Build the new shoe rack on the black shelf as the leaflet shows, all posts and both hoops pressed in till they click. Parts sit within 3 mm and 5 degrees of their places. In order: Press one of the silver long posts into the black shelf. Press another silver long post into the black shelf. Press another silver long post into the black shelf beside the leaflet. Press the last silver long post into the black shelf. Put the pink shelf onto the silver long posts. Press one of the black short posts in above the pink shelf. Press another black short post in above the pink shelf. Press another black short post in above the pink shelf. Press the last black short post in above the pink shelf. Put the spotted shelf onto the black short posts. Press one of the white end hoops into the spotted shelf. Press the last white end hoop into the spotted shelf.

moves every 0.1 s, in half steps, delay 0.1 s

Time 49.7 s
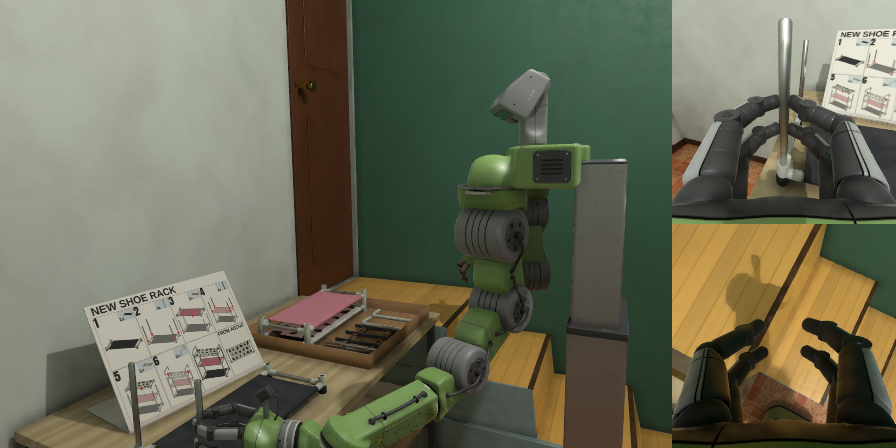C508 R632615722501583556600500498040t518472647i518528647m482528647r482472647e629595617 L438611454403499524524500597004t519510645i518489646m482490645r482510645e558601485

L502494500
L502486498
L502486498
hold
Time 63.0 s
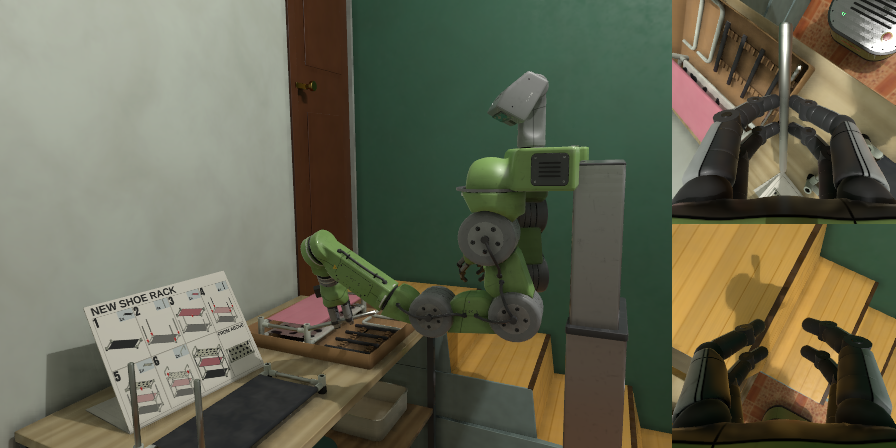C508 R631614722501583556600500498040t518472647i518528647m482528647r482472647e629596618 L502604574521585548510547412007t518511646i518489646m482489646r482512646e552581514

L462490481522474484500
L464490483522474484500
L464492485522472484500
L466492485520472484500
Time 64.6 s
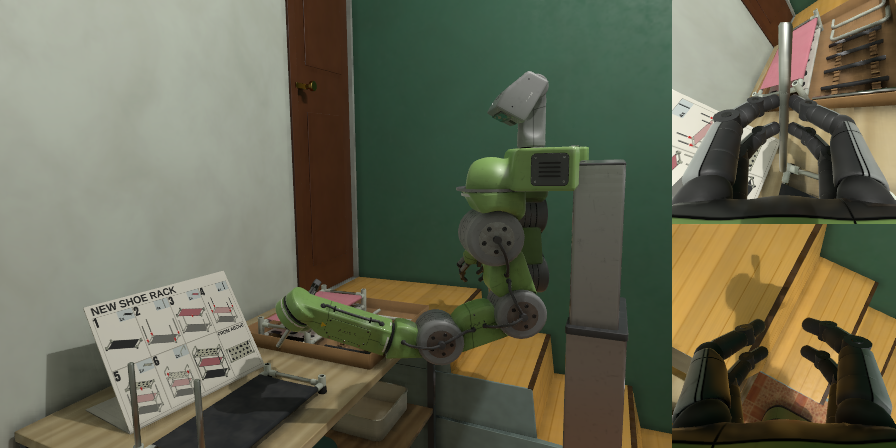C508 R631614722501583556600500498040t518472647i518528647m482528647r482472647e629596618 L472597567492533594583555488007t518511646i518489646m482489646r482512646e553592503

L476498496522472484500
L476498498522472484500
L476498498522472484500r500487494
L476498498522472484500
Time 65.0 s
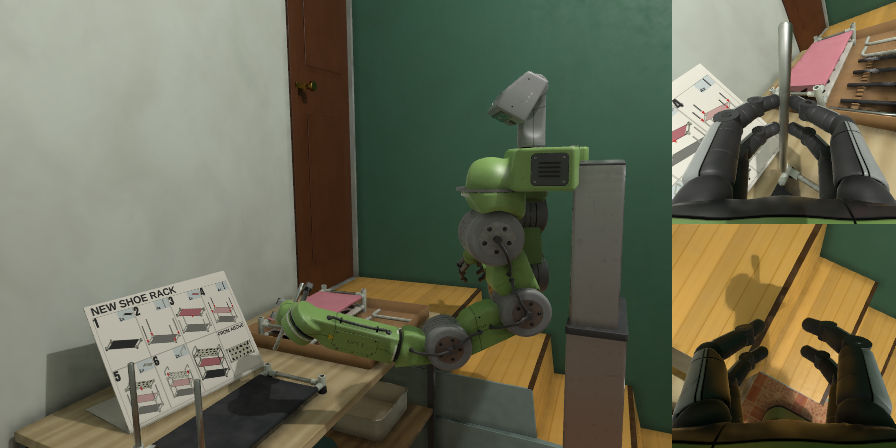C508 R631614722501583556600500498040t518472647i518528647m482528647r482472647e629596618 L466597567477520595589545512007t518511646i518489646m482489646r482512646e557595503

L476498498522472482500
L476498500520474482500
L476498500520474484500
L476498498522472484500
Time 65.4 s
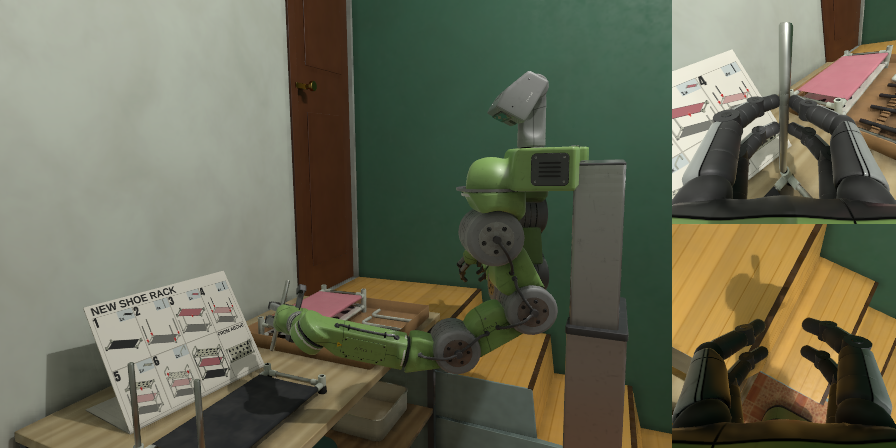C508 R631614722501583556600500498040t518472647i518528647m482528647r482472647e629596618 L460596567461510591589530535007t518511646i518489646m482489646r482511646e561597503

L476498498522472484500
L478498498520472484500
L478500498520474484500
L482506500516478486500
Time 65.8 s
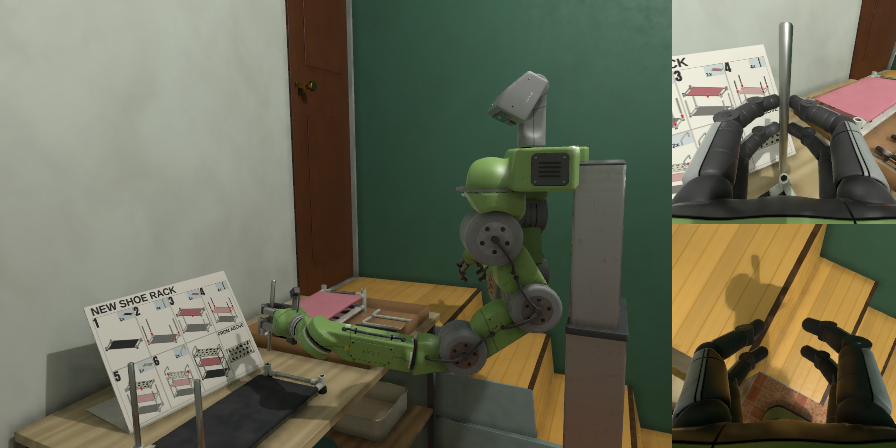C508 R631614722501583556600500498040t518472647i518528647m482528647r482472647e629596618 L455596567444503583583513555007t518511646i518489646m482489646r482511646e566598504

L486510500512484490500
L492510498508490494500
L498510498
L500506498502498500500
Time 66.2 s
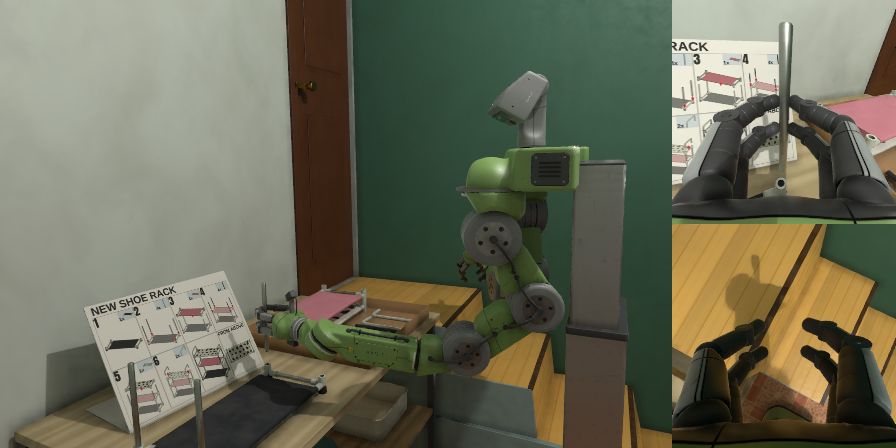C508 R631614722501583556600500498040t518472647i518528647m482528647r482472647e629596618 L451598567435500576576500565007t518511646i518489646m482489646r482511646e567599504

hold
hold
hold
L502506498
L502514496
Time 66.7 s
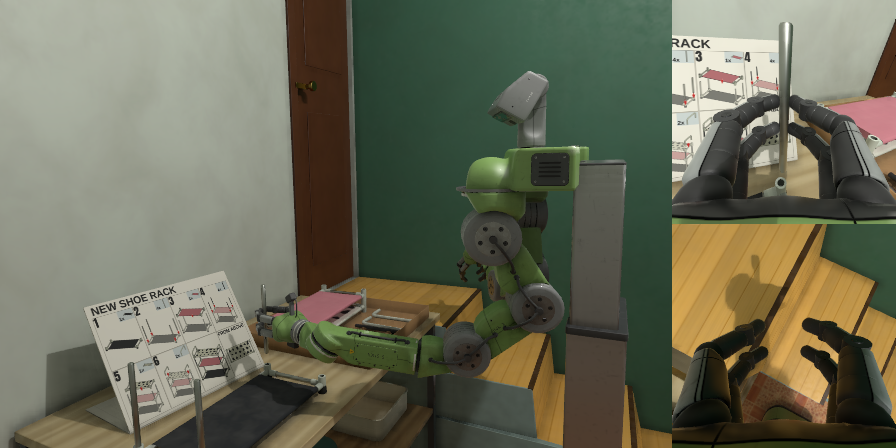C508 R631614722501583556600500498040t518472647i518528647m482528647r482472647e629596618 L451598567434499575575500566007t518511646i518489646m482489646r482511646e568599504

L500522494502500502500
L500524494
L502524496
L502518496
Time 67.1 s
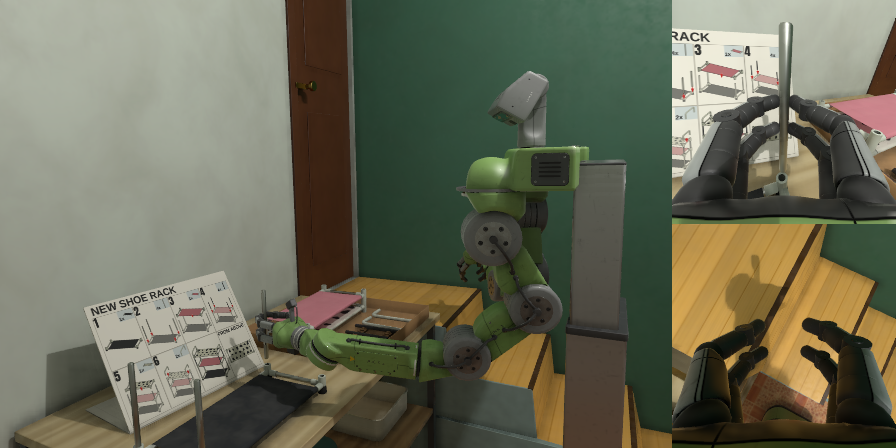C508 R631614722501583556600500498040t518472647i518528647m482528647r482472647e629596618 L451603566434498575575500566007t518511646i518489646m482489646r482511646e568601504

L500512498
L500512498
L502512498
L502516498
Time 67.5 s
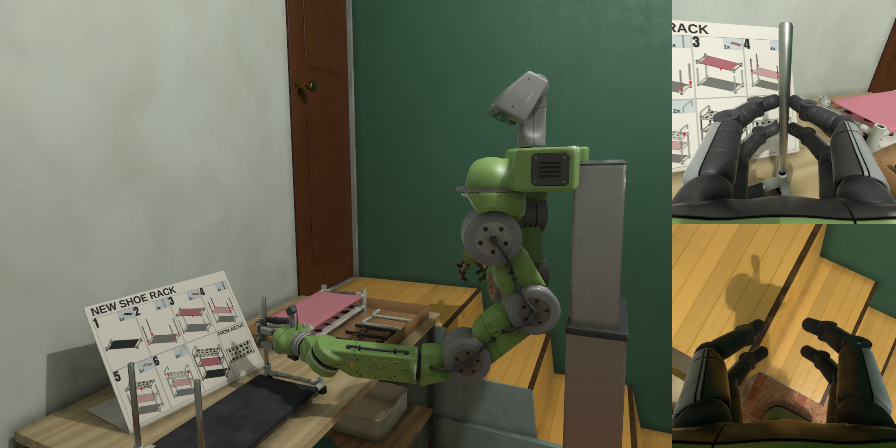C508 R631614722501583556600500498040t518472647i518528647m482528647r482472647e629596618 L451606566434498575575500566007t518511646i518489646m482489646r482511646e567603504

L502520498
L502524498
L500524498498502498500
hold
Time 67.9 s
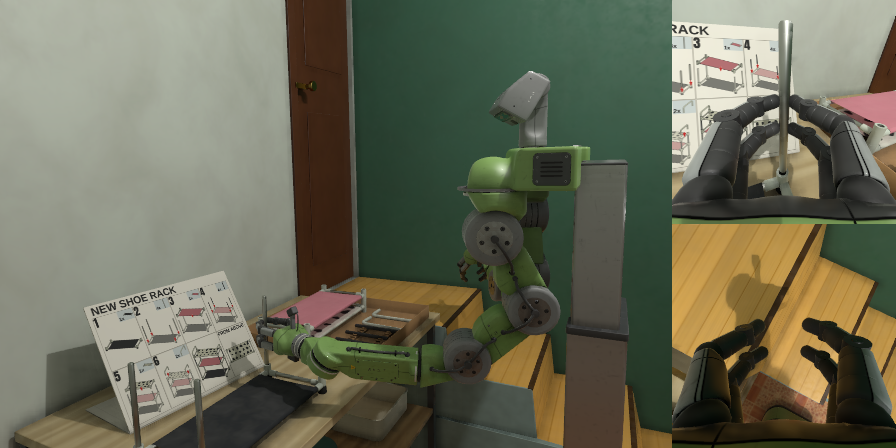C508 R632614722501583556600500498040t518472647i518528647m482528647r482472647e629596618 L451606566434497575575501566007t519511646i518488646m482489646r482511646e567603504

hold
hold
L502516498
L502508498
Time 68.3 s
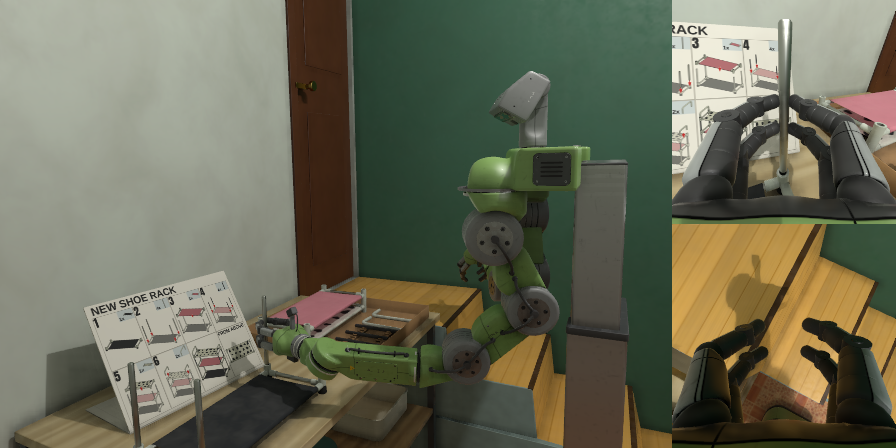C508 R632614722501583556600500498040t518472647i518528647m482528647r482472647e629596618 L451606566435497576576501565007t519511646i518488646m482489646r482511646e567603504

L500496498
L500482498
L500470498
L502464498
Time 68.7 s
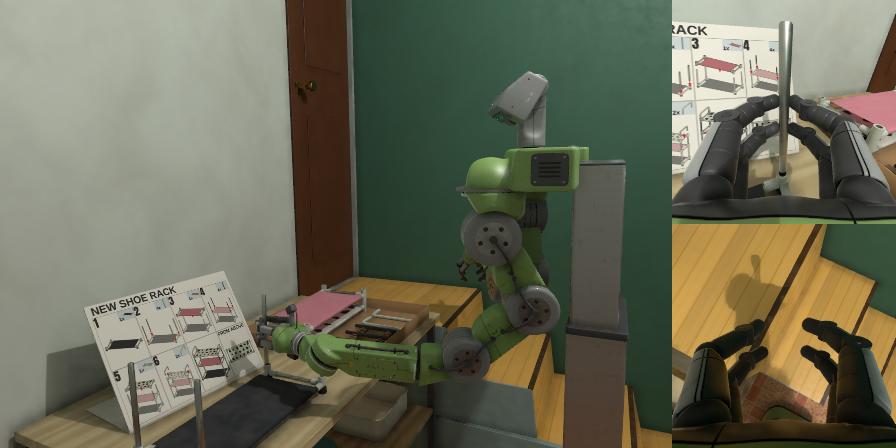C508 R631614722501583556600500498040t518472647i518528647m482528647r482472647e629596618 L451604566435499576576500565007t519511646i518488646m482489646r482511646e567602504

L504470498
L502478498
hold
L500496498
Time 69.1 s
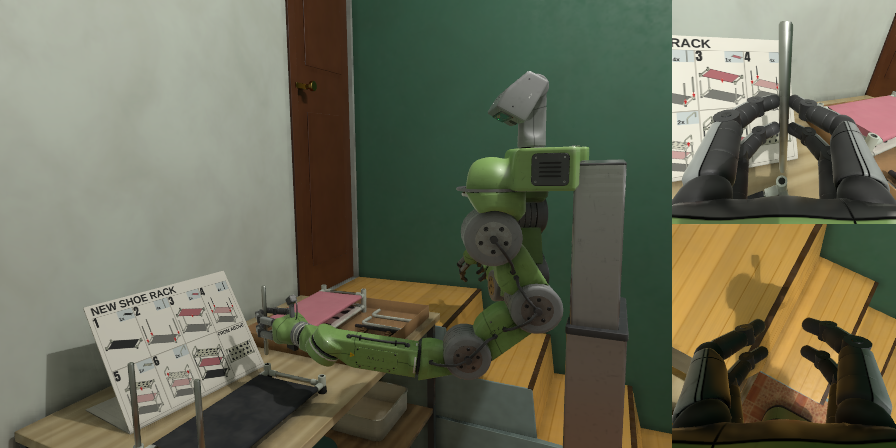C508 R631614722501583556600500498040t518472647i518528647m482528647r482472647e629596618 L451599566435498576576500565007t519511646i518488646m482489646r482511646e568601504

hold
hold
L500508498
L500518498
L500526498
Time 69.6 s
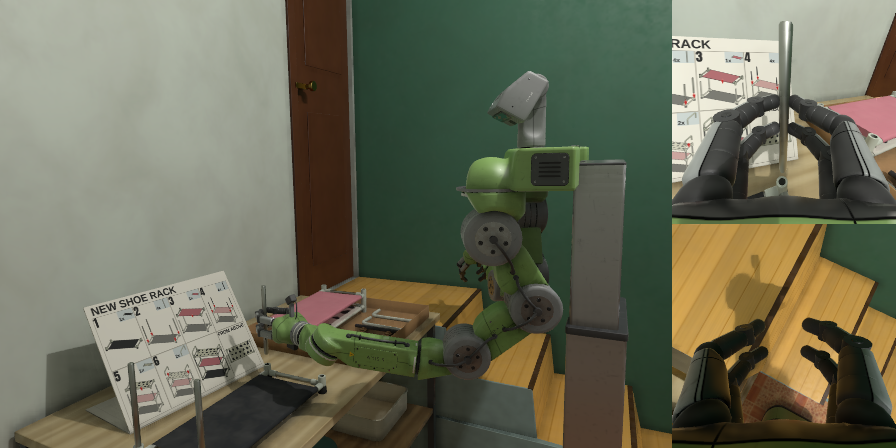C508 R631614722501583556600500498040t518472647i518528647m482528647r482472647e629596618 L451599566435498576576500565007t519511646i518488646m482489646r482511646e567601504

L500526498
L500520498
L502518498
L502516498
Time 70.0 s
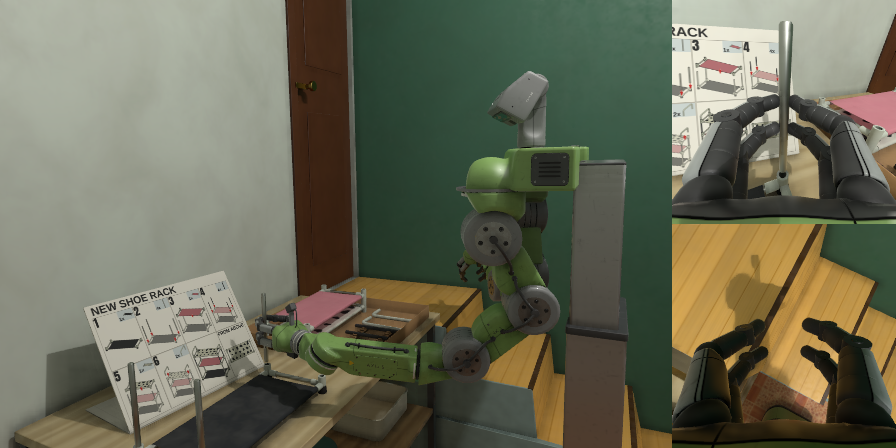C508 R631614722501583556600500498040t518472647i518528647m482528647r482472647e629596618 L451605566435498576576500565007t519511646i518488646m482489646r482511646e567603504

L502516498
L500518498
L500522498
hold
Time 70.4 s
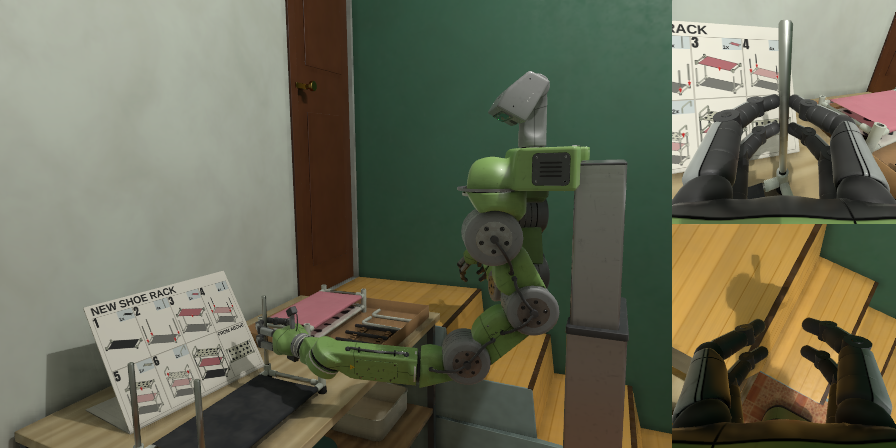C508 R632614722501583556600500498040t518472647i518528647m482528647r482472647e629596618 L451606566435497576576501565007t519511646i518488646m482489646r482511646e567603504

hold
L500516498
L500508498
L500496498
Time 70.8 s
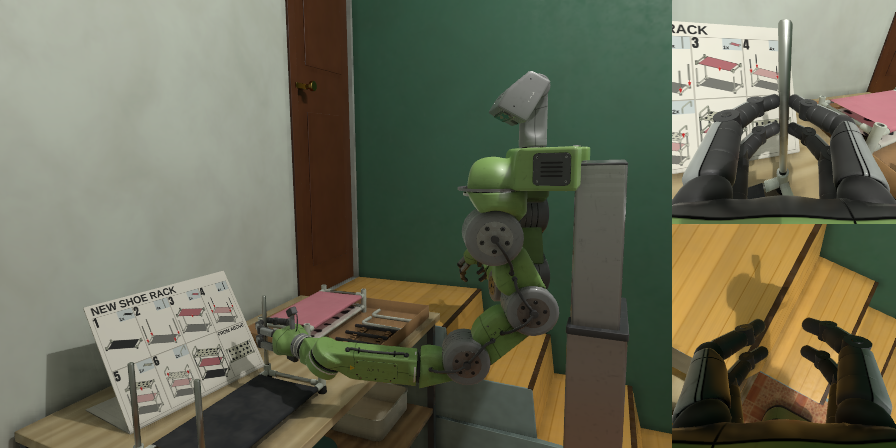C508 R632614722501583556600500498040t518472647i518528647m482528647r482472647e629596618 L451606566435497576576501565007t519511646i518488646m482489646r482511646e567604504

L500484498
L500472498
L502464498
L504470498
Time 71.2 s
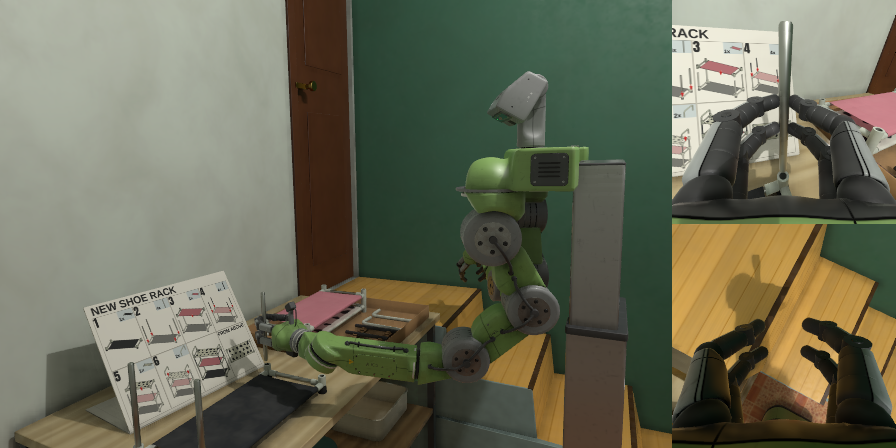C508 R631614722501583556600500498040t518472647i518528647m482528647r482472647e629596618 L450603566435499576576500565007t519511646i518488646m482489646r482511646e567602504

L502478498
hold
hold
hold
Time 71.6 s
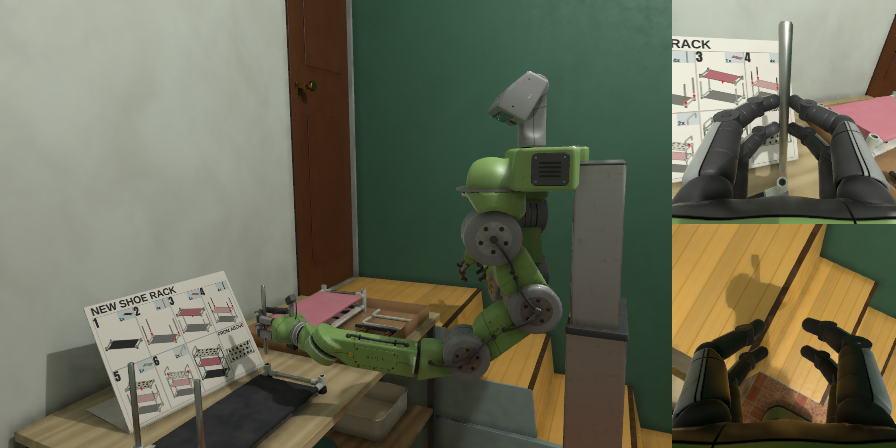C508 R631614722501583556600500498040t518472647i518528647m482528647r482472647e629596618 L451599566435499576576500565007t519511646i518488646m482489646r482511646e567601504

hold
L502508496
L504518496502498502500
L502524496
L502524498502500502500
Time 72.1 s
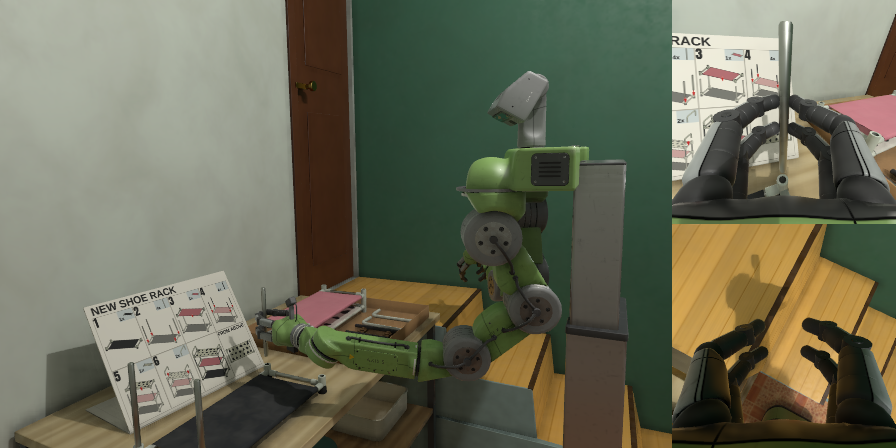C508 R631614722501583556600500498040t518472647i518528647m482528647r482472647e629596618 L451601566435498576576500565007t519511646i518488646m482489646r482511646e568602504

L502522498
L502520498
L500514498
L500516498
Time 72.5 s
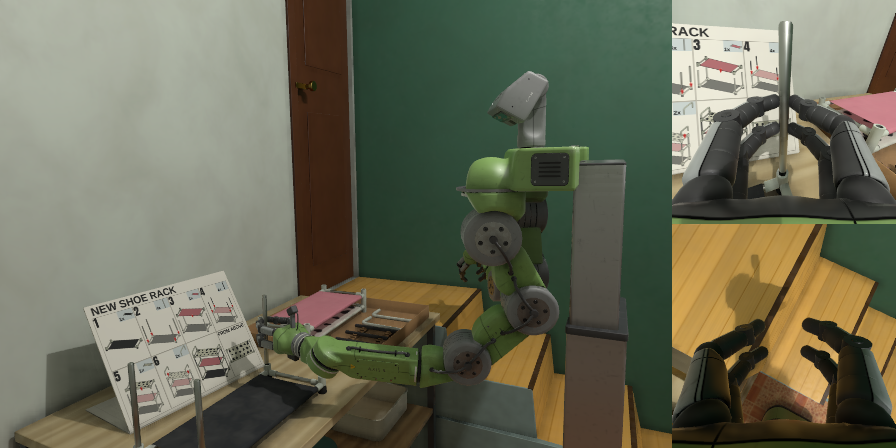C508 R631614722501583556600500498040t518472647i518528647m482528647r482472647e629596618 L451606566435497576576501565007t519511646i518488646m482489646r482511646e568604504

L502518498
L502522498500500498500
hold
L500522498
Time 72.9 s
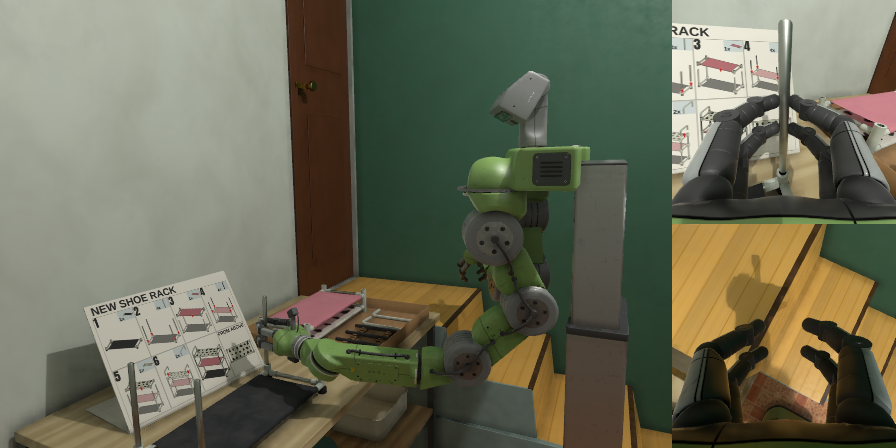C508 R632614722501583556600500498040t518472647i518528647m482528647r482472647e629596618 L451606566435495576576501565007t519511646i518488646m482489646r482511646e567605504

hold
hold
L500514498
L500508498
L500496498
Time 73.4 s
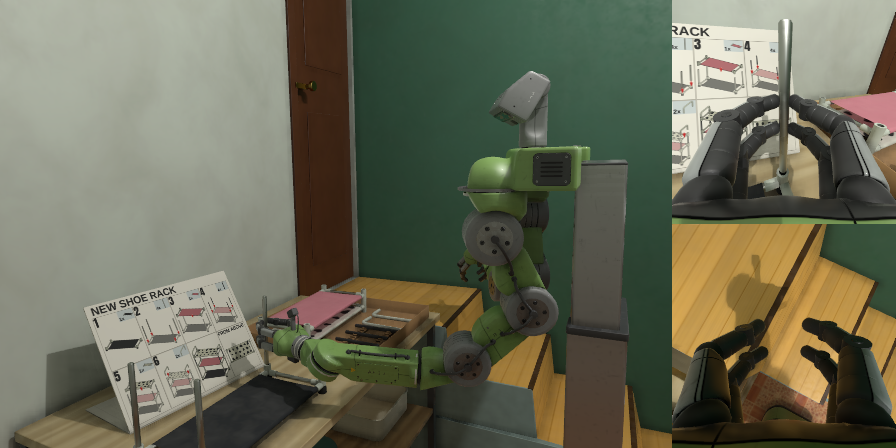C508 R632614722501583556600500498040t518472647i518528647m482528647r482472647e629596618 L451606566435496576576501565007t519511646i518488646m482489646r482511646e567605504

L500482498
L502470498
L502464498
L502470498
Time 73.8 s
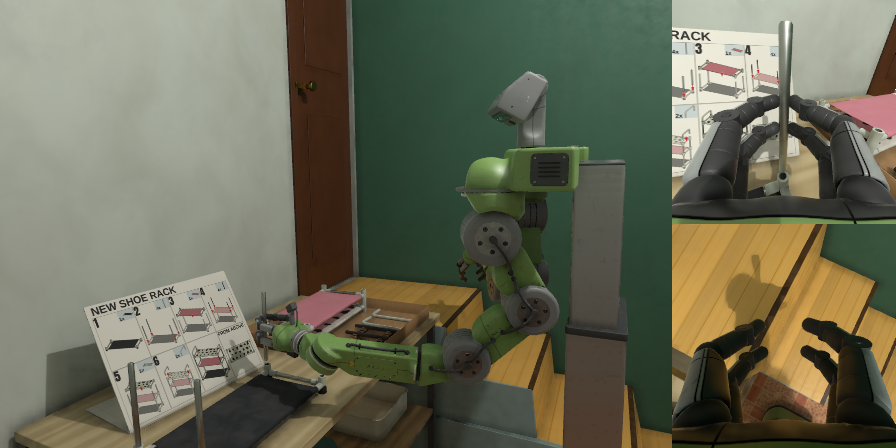C508 R631614722501583556600500498040t518472647i518528647m482528647r482472647e629596618 L451603566435497576576500565007t519511646i518488646m482489646r482511646e568603504

L502478498
hold
L500496498
hold
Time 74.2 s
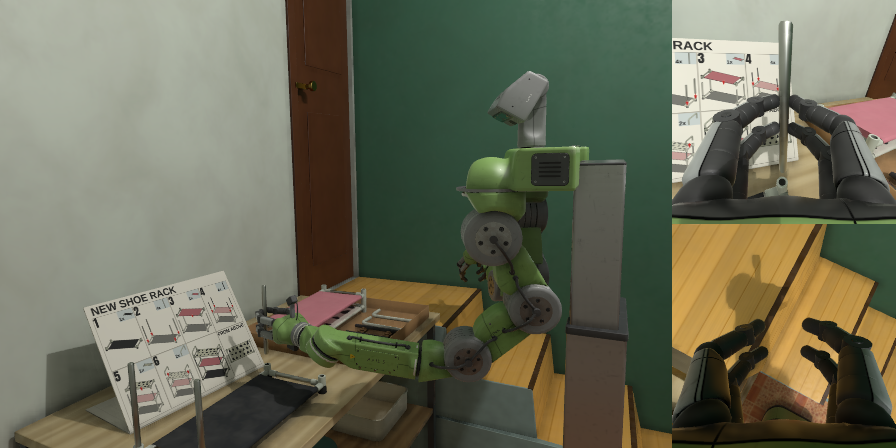C508 R631614722501583556600500498040t518472647i518528647m482528647r482472647e629596618 L451599566435497576576500565007t519511646i518488646m482489646r482511646e568602504

hold
L502508498498500498500e500494500
L502518498e500494500
L500526498498500498500
L500528498498500498500
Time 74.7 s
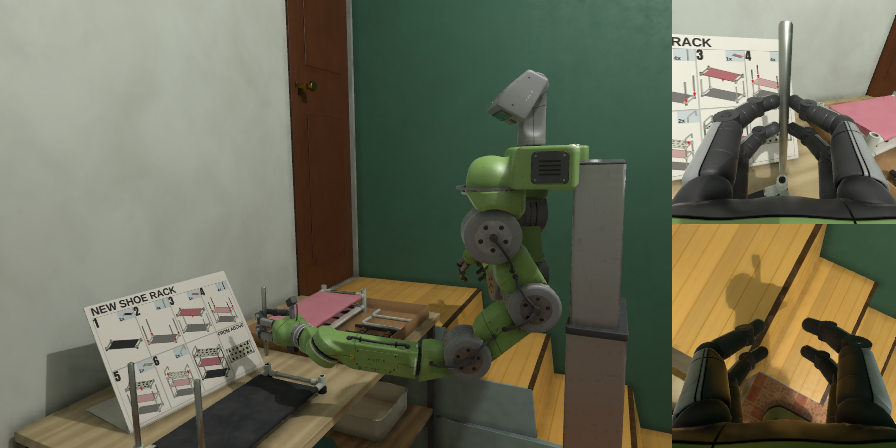C508 R631614722501583556600500498040t518472647i518528647m482528647r482472647e629596617 L451601566435498576576500565007t519511646i518488646m482489646r482511646e568601504

L500522498
L502516498
L502516498
L502516498
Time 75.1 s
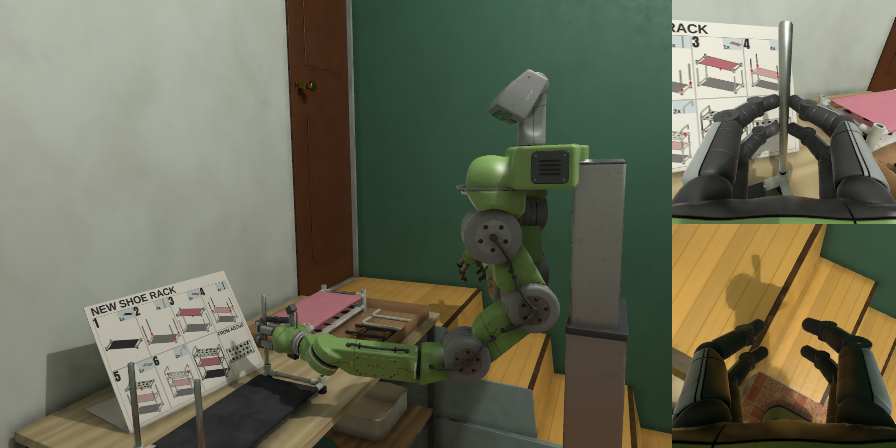C508 R631614722501583556600500498040t518472647i518528647m482528647r482472647e629596617 L451606566435500576576500565007t519511646i518488646m482489646r482511646e568602504

L500514498
L500512498
Li501512495m501513494r501487494
hold
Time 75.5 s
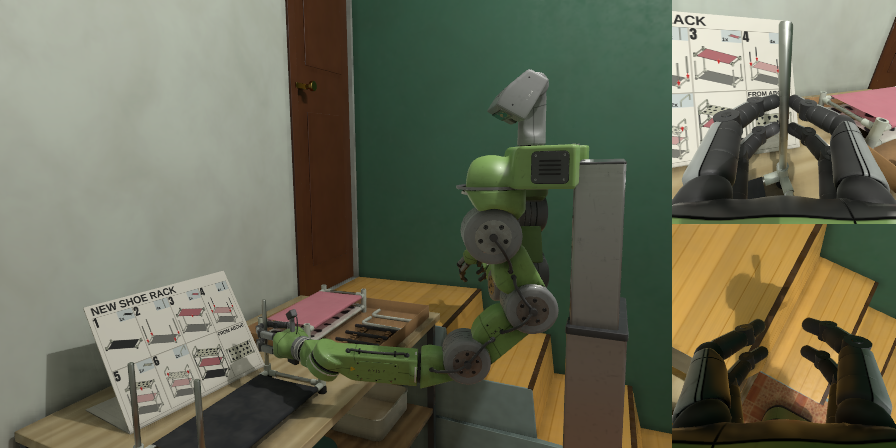C508 R631614722501583556600500498040t518472647i518528647m482528647r482472647e629596617 L451609566435499576576500565007t519511646i518488646m482489646r482511646e567603504

hold
L502506498t499483492i501524488m501525487r501475487
L502514498t499472484i501539474m501539473r501461473
L500524498t500467478i501546465m501546464r501455464
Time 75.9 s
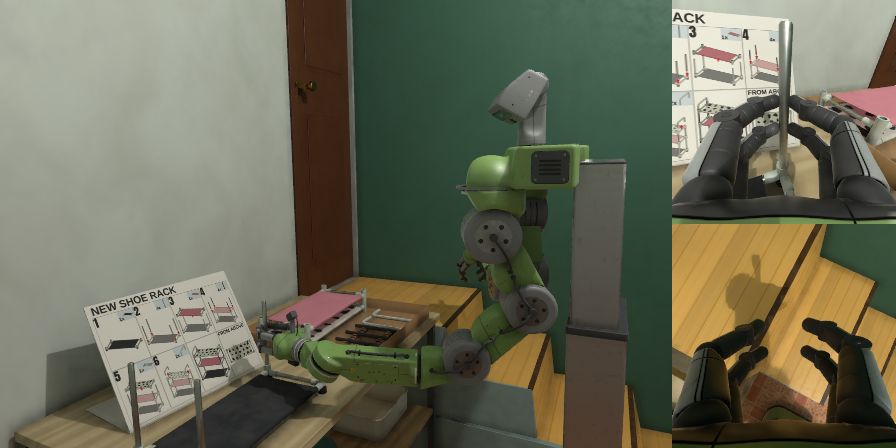C508 R631614722501583556600500498040t518472647i518528647m482528647r482472647e629596617 L451610566435499576576500565006t518511646i518489646m482489646r482511646e567603504

L500528498i501545464m501546463r501455464
L502532496i501545464m501545464r501456464
Lt500467478r500456466
L502518496
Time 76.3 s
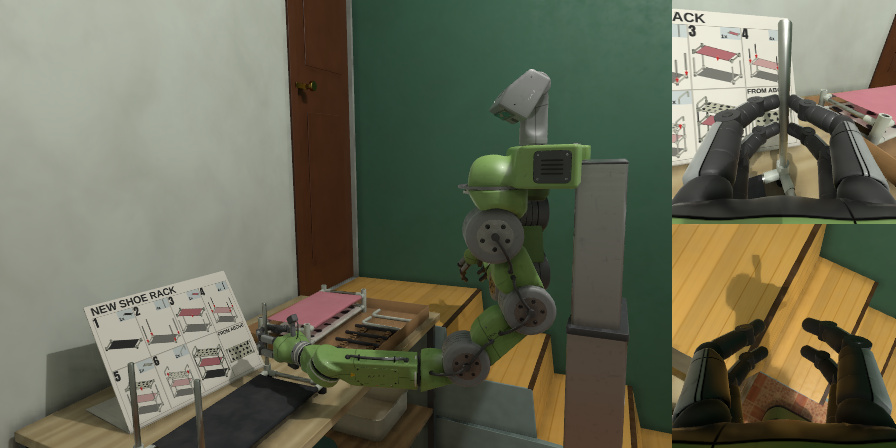C508 R632614722501583556600500498040t518472647i518528647m482528647r482472647e629596617 L451611566435498576576501565005t519510646i518489646m482490646r482510645e567605504

L502504496
L502494496
L502486496
L502486496
